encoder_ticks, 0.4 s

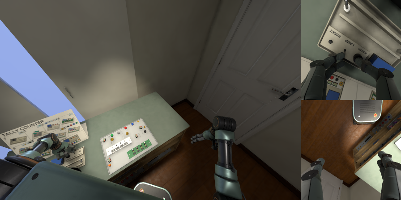R joints 9 5 106 5 -115 -89, 449 -265 1013, 0 1 -100, 0 100 1, 126, tips 0 -75 146, 12 74 147, -12 74 147. L joints -8 50 39 68 -55 -65, 216 683 823, -2 1 -100, -95 32 2, 25, tips 0 19 142, 12 -23 146, -12 -23 147. Torso joints 902. Base. Head 14 46. Camera 126 8 1666, 68 17 -72, 23 -97 -1
2156,2101,3250,2106,739,1040,126,0,-75,146,12,74,147,-12,74,147,1961,2618,2489,2817,1421,1308,25,0,19,142,12,-23,146,-12,-23,147,902,0,0,2048,2202,2570

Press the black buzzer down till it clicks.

2160,2090,3252,2091,732,1035,126,0,-75,146,12,74,147,-12,74,147,1967,2611,2471,2846,1435,1276,35,0,29,149,12,-23,147,-12,-23,147,900,0,0,2048,2202,2570
